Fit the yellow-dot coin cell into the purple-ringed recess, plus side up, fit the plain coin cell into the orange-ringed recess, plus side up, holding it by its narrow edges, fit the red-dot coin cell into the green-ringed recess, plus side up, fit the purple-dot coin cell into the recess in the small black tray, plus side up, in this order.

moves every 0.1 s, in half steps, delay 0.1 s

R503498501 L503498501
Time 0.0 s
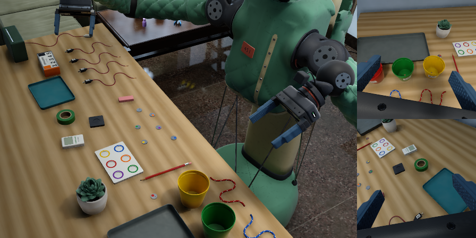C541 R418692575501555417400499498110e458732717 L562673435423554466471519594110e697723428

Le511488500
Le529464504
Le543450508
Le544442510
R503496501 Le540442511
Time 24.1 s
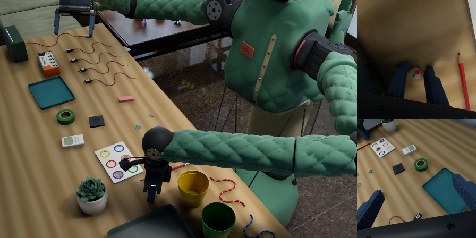C541 R418692575501555417400499498110e458732717 L494744440492600500506500600019e621666416

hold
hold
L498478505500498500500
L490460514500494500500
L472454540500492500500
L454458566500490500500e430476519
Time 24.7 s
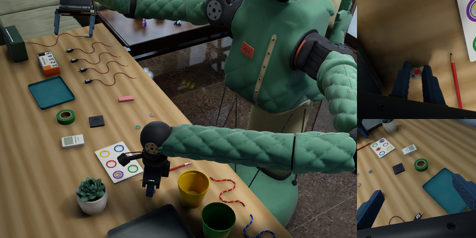C541 R418692575501555417400499498110e458732717 L492740442492600500503500600019e620665416

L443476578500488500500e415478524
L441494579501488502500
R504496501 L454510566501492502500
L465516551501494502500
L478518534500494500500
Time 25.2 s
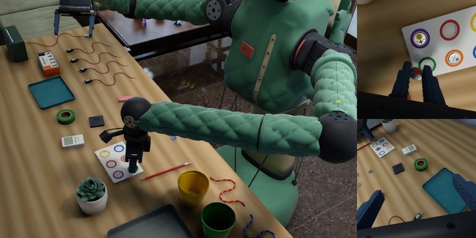C541 R417692575501555417400499498110e458732717 L478737461492600499494500600019e603660421

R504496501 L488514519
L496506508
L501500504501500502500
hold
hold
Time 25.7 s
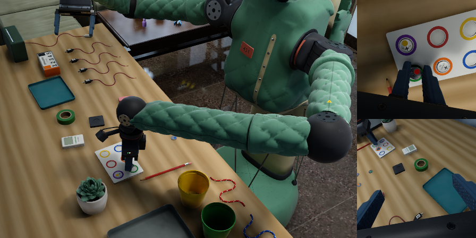C541 R418692575501555417400499498110e458732717 L475740464491600499492500600019e597661423

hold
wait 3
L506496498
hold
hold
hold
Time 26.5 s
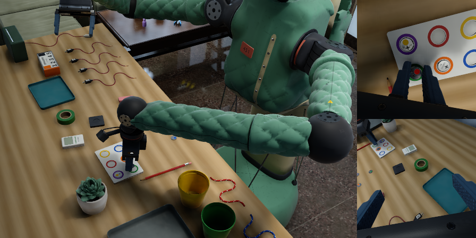C541 R418692575501555417400499498110e458732717 L475740464491600499492500600019e598662423

L504500501499500509500
L509502501499500520500
L510504498498500524500
L508504499499500520500
L504504501498500513500
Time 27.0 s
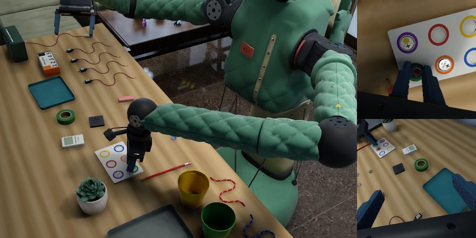C541 R418692575501555417400499498110e458732717 L477741464479598498492500600019e604663420

L503502501499500509500
L503502501
L504502501
L504500499
hold
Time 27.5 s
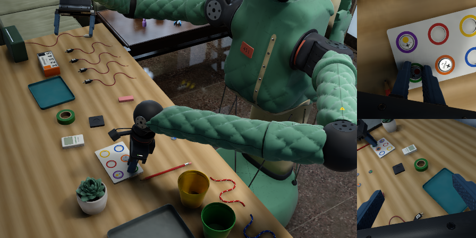C541 R418692575501555417400499498110e458732717 L477742464474596497492500600019e607665419

L502498499
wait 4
L501498502
hold
hold
hold
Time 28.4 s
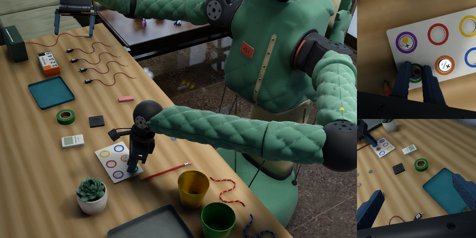C541 R418692575501555417400499498110e458732717 L476742464474596498492500600019e606665419

L504496499
hold
L504498499
hold
Le489498504
hold
L503500501
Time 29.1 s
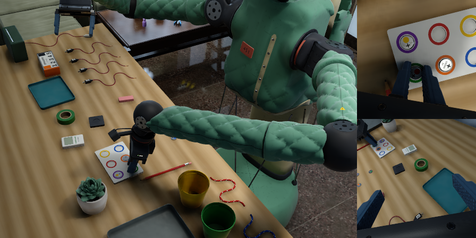C541 R418692575501555417400499498110e458732717 L477742464474596498492500600019e607664419

hold
L502500499500500500510
L502500499500500500508
hold
hold
hold
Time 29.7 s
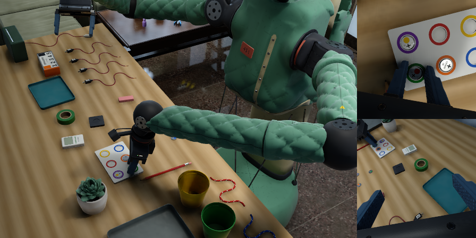C541 R418692575501555417400499498110e458732717 L477742464474596498492500600027e606664419

hold
L507484508500500500515
L512468521
L522460549
L533462578
L538474593e479476512
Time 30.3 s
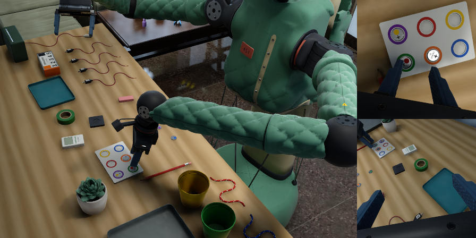C541 R418692575501555417400499498110e458732717 L480736474474596497492500600042e607660420

L540484598
L540492598501502497500
L542500598
L541504594e461490516
L538506586e459490517
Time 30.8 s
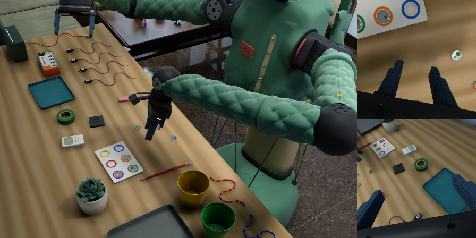C541 R418692575501555417400499498110e458732717 L489735497475597498493500600042e602655423

L533510573e462498514
L526512559e464504513
L518510538
L511506524
L506502511
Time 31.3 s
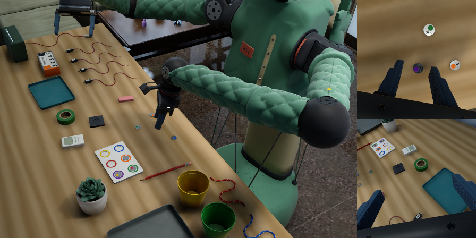C541 R418692575501555417400499498110e458732717 L495738513475597498493500600042e595653426

hold
hold
L498510501500500500490
L494522500
L496524499
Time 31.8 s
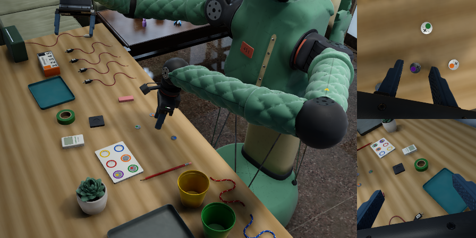C541 R418692575501555417400499498110e458732717 L495741514475597498493500600032e592655426

L499516498
L504510499
L504506501500500500500
hold
L502500499
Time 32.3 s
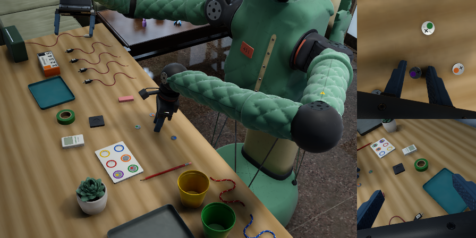C541 R418692575501555417400499498110e458732717 L495744514475597498493500600032e591657426

L502500499500500500484
hold
hold
hold
hold
hold
